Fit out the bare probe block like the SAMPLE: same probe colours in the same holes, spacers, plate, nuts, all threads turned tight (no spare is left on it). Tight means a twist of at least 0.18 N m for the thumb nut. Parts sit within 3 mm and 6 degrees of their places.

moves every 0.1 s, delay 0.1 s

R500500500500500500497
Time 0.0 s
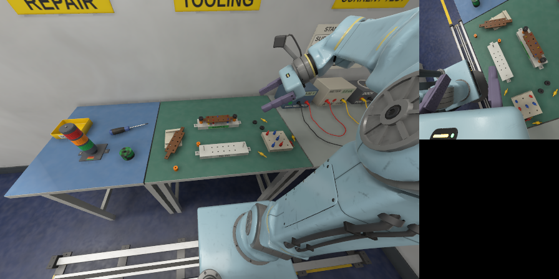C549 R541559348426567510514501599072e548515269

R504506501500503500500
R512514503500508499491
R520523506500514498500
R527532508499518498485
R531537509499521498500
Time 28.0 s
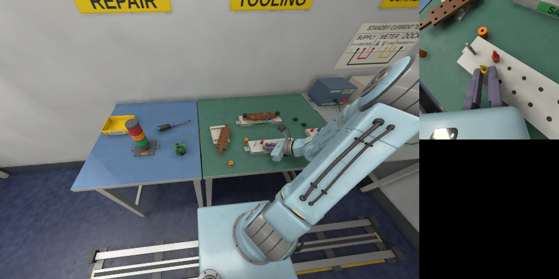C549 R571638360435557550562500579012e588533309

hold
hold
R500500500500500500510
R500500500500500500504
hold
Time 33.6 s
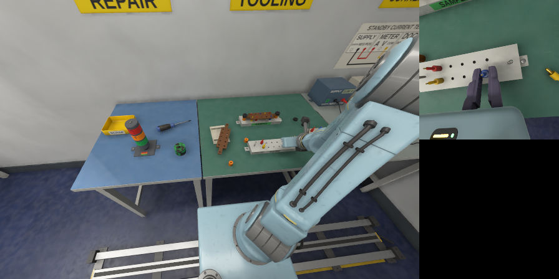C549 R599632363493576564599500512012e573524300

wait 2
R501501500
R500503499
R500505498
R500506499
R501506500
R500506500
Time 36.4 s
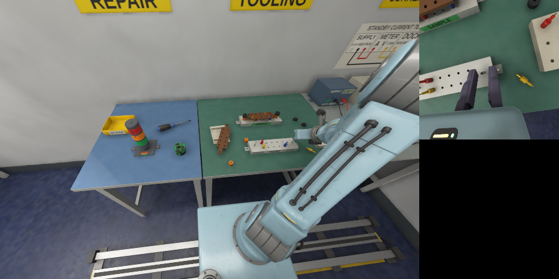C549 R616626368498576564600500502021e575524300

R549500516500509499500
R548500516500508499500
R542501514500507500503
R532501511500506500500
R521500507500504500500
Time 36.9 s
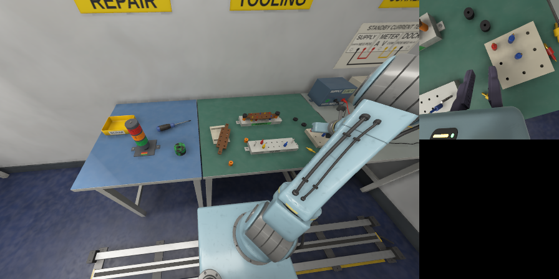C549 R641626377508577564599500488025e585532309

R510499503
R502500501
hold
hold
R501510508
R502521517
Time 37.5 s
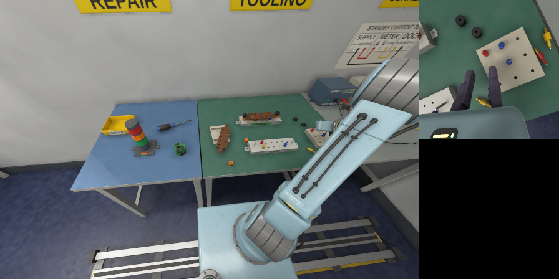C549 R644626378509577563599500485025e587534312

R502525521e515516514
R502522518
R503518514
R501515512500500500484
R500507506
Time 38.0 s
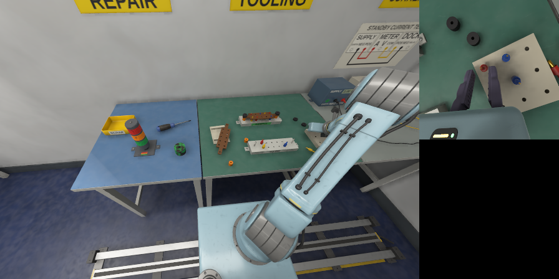C549 R646638388509577563599500485025e594543320

R498502502
hold
hold
hold
R500484500500500500490
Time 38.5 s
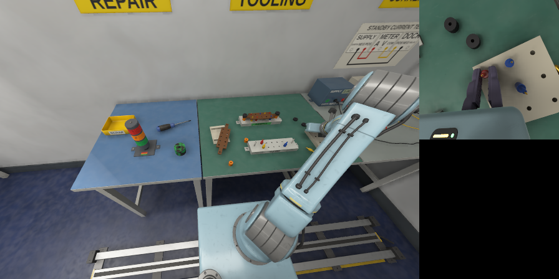C549 R645639389509577563599500485012e594543320

R498469499
R489460495500499500500
R479461492500497500500
R465473486500494500500
R454489482500492500500
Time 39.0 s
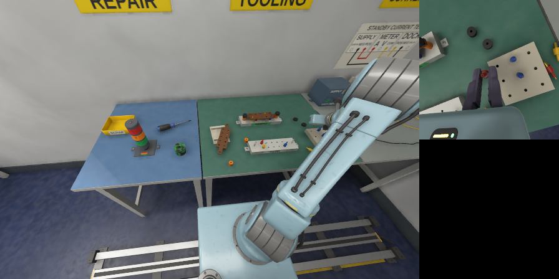C549 R639622386508576564599500488012e585535315

R449498481500492500500
R449500480500491500500
R448501480500491500500
R449503480500492500500
R454511482500492500500
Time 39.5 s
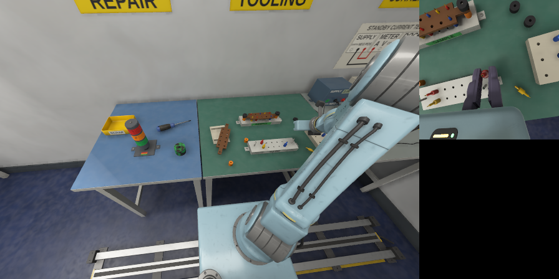C549 R611621375498576565600499504012e573525303

R462519485500493501500
R478525491
R492526498
R500517500
hold
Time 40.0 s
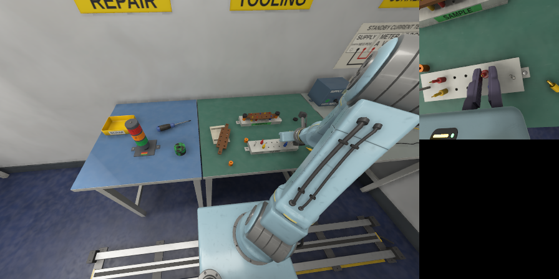C549 R598633370492576564599500512012e573525303

R500500499500500499500
R500500501
hold
hold
R500502500
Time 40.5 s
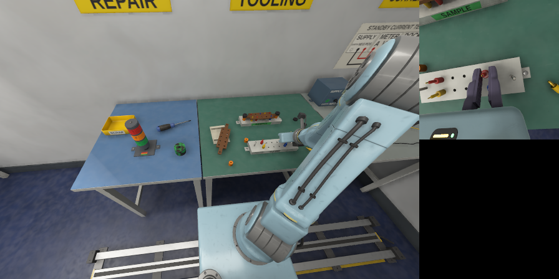C549 R598632370493576564599499512012e573525304

R500504501
R500506501
R500506500
R500506500
R500506500
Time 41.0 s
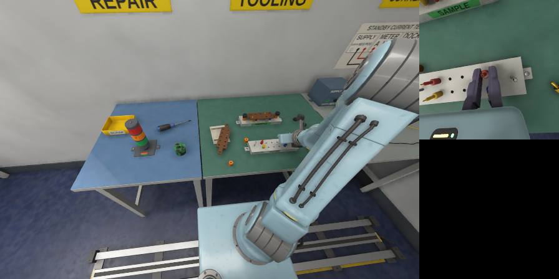C549 R598635370493576564599500512012e574526306

R501506500
R500505500
R500506500
R500506500
R500505500e505502501
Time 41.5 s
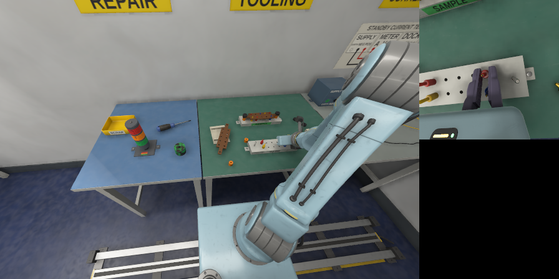C549 R598638370493576564599500512012e575527308

hold
hold
R500500500500500500510
R500500500500500500504
hold
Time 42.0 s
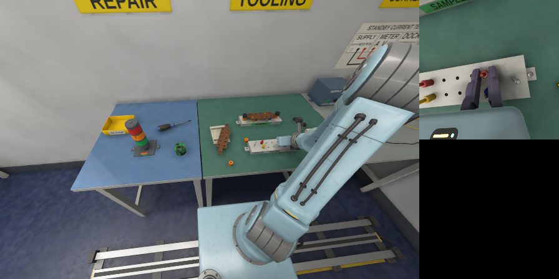C549 R598639370493576564599500512017e577528308

R501499500
R501496501
R501484500
R503473500
R516470502500502501500
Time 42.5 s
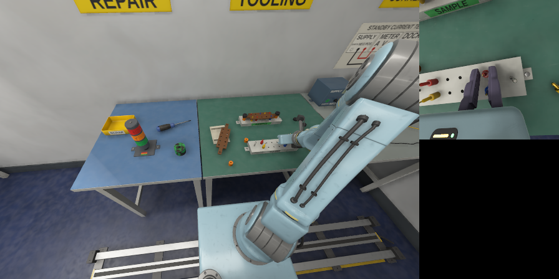C549 R599634370493576564599500512016e575526306

R532475505500504501503
R544486507500506500500
R550496508500507500504
R552501509500507500500
R552500507500507500500
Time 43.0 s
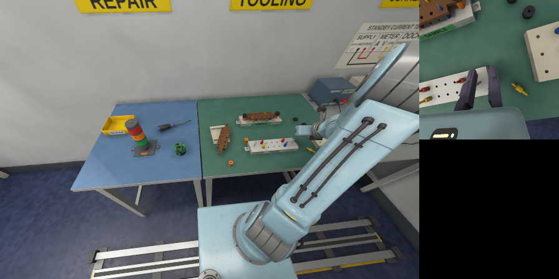C549 R619626374498576564600500502021e577526303

R552501507500508500500
R551501508500508500504
R548501508500507500500
R543500506500506500500
R532500504500504499500
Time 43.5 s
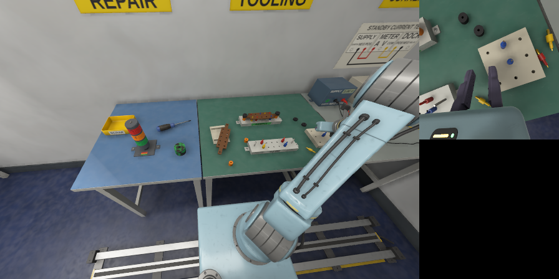C549 R646626378507577564599501489025e588534311

R522500503500503499500
R512500502
hold
hold
hold
R500510509
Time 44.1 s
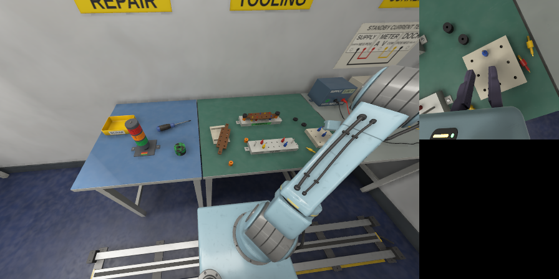C549 R655626379509577563599500485025e593538314

R501521517
R502525521e514517513
R503522518e513516511
R503518515501501500500
R501514512501500500484
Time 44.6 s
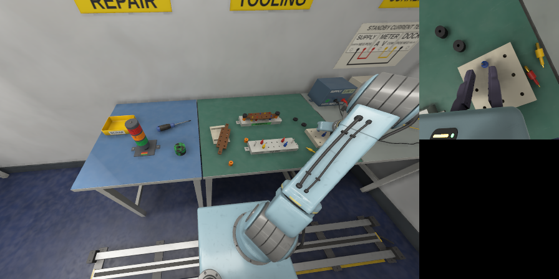C549 R655635387510577563599500485025e597545320

R500507506
R499502502500500500500
R498499500
hold
hold
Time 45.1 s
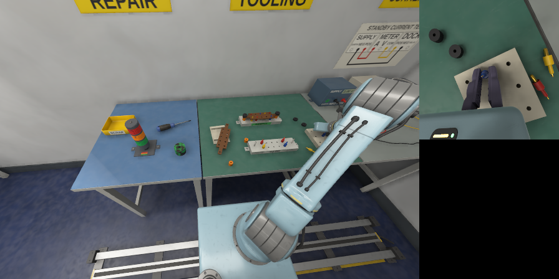C549 R655639390510576564599500485012e599547322

hold
R500500500500500500490
hold
hold
R500485500
R498470499
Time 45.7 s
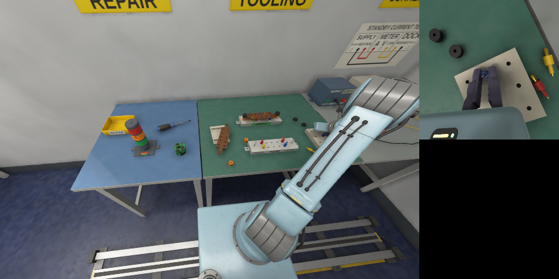C549 R655639390510576564599500485012e598546322

R489460496500498500500
R479462494500495500500
R465474490499492500500
R454489487499490500500
R447497486500489500500
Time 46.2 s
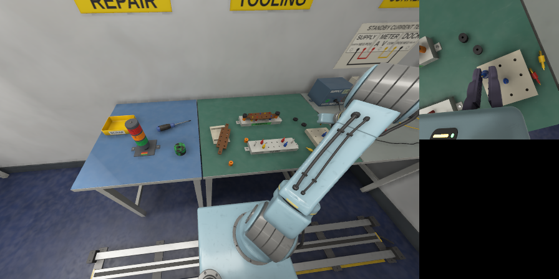C549 R646622387506576564600500492012e588537316

R446500485500489500500
R446501485500488501500
R445501485500488501500
R446500484500488500500
R446500484500488500500
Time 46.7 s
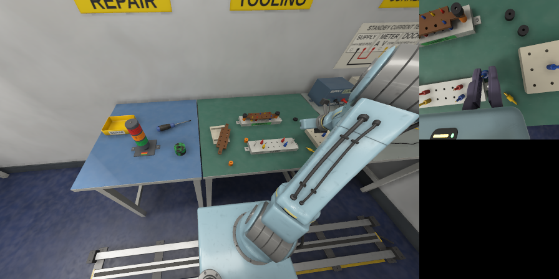C549 R618621379492576564599500513012e577527306

R446500485500488500500
R448502486499489500500
R453510487499490500500
R460519489500491501500
R478525494
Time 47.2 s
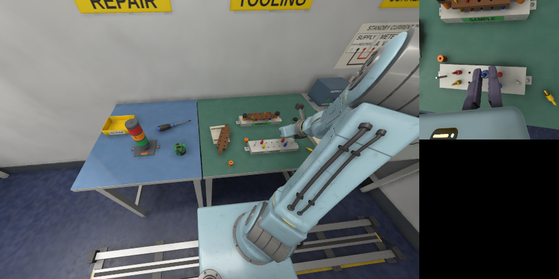C549 R590623371479577561594499533012e568521298

R493525498
R500516500
hold
hold
hold
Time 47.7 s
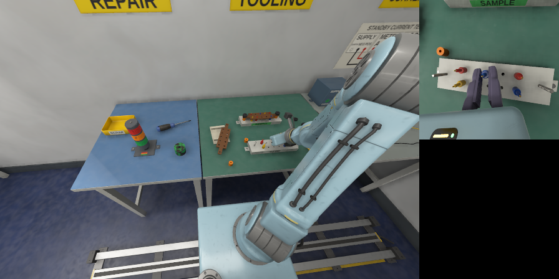C549 R584632369476576560593500537012e571524303

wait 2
R500501500
R500504500499500499500
R500506500
R500506500499500500500
R500505500e507503502
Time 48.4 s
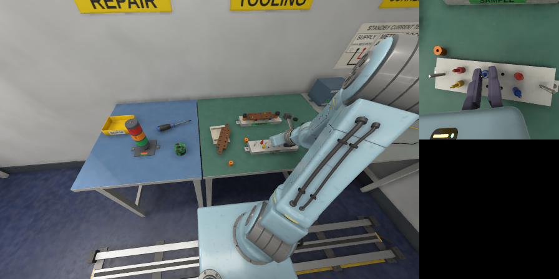C549 R584634369477577559593500537012e571524304

R500505500
R501506500
R500506500
R500506500
R500505500
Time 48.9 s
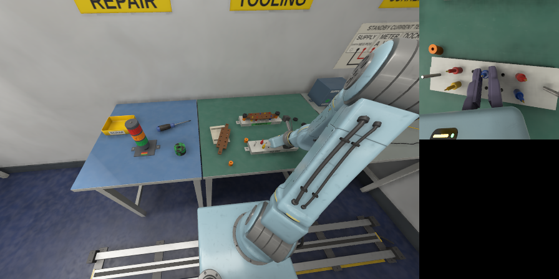C549 R584637369476577559593500537012e574526306

R500505500
R500504500
hold
hold
R500500500500500500510
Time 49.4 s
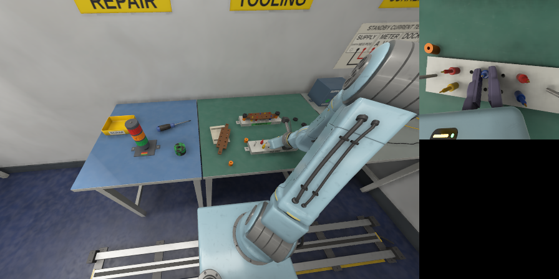C549 R584639369476577559593500537012e575527307

R500500500500500500504
hold
R500499500
R501498500
R501489500
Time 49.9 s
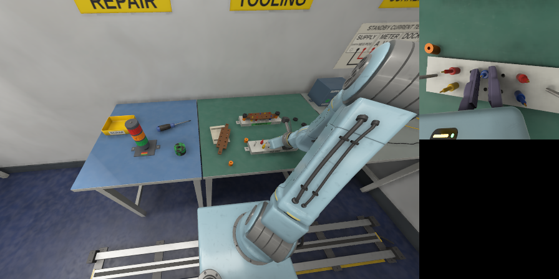C549 R584639369476577559593500537016e575527307

R501477500
R509470497502498500500
R522472494503495501503
R535481490503493501500
R542493487504491502500
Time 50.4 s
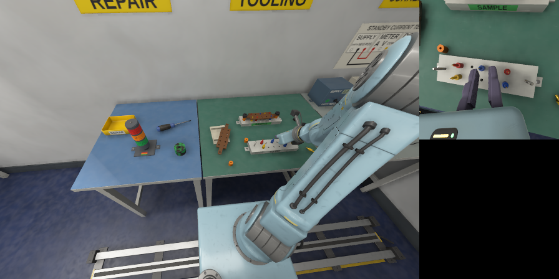C549 R593626367472575560590500543019e573523299

R546501486504490502500
R547502486504490502503
R545501486505490503500
R545502486505491503500
R546502486504491503500
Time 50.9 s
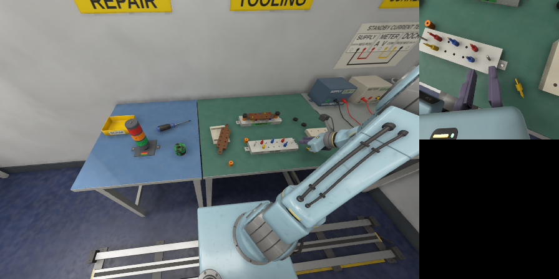C549 R615626360458569559582500557022e588529300

R545502487504490503503
R542502488504491503500
R537501489503493502500
R529501491502494502500e525518492
R521501493502495502500
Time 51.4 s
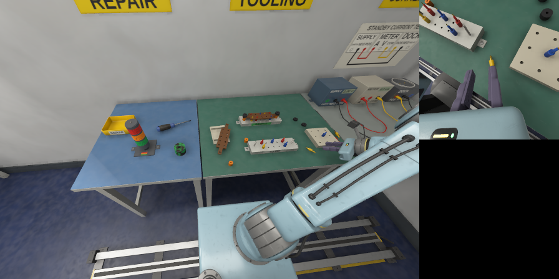C549 R637627353446563556572500570025e607541299

R512501496
R504500499
hold
hold
R494509505
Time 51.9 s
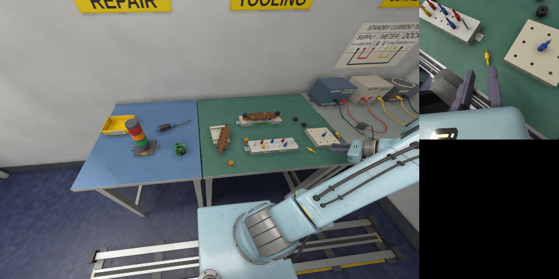C549 R642627352443561555569500572025e613545297

R489518510
R486524513
R485526513
R486524513500501500500
R488520511
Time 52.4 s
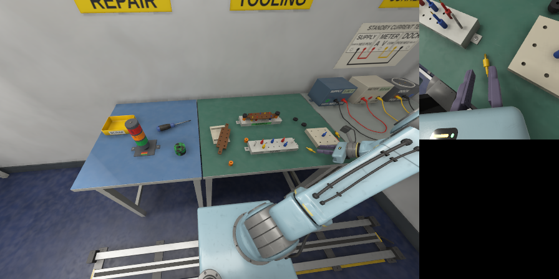C549 R635638357443561555569500572025e614548301

R491516508
R493512506500500500484
R496506503
R498502500
hold
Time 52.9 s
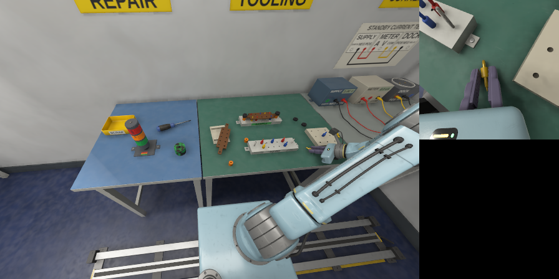C549 R631644361443561555570500572013e615551305

hold
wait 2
R500500500500500500490
hold
hold
R500486500
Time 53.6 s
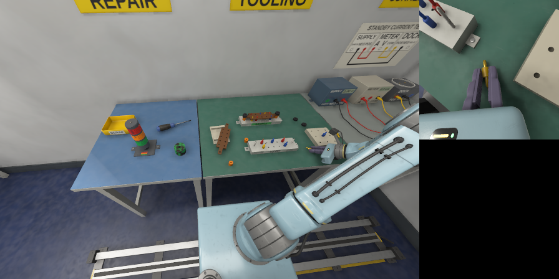C549 R631644361443561555570500572012e615551305

R500471500
R499459500499498499500
R497455500498496498500
R491461501495488494500
R486475502492479490500
